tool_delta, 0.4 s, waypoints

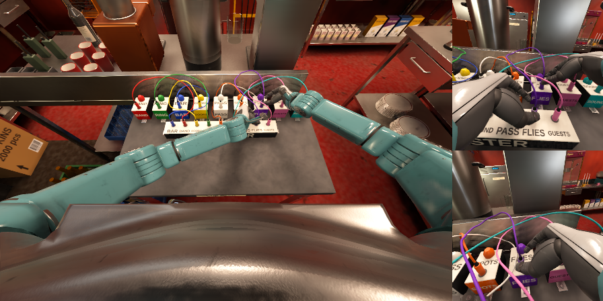R 181 498 524, -64 71 29, 41 0 91, 15, tips 15 26 125, 15 68 126, 6 43 70. L 128 517 433, 66 71 25, 36 0 -93, 16, tips 16 -25 124, 16 -69 126, 6 -43 70. Base. Head 0 62. Camera 610, 0 88 47, 100 0 0

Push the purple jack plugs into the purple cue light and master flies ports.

R511492427504489496515t500490499i500511499m500500504 L501517432497490503514t500509500i499492500m500500506 B500500500 E500499
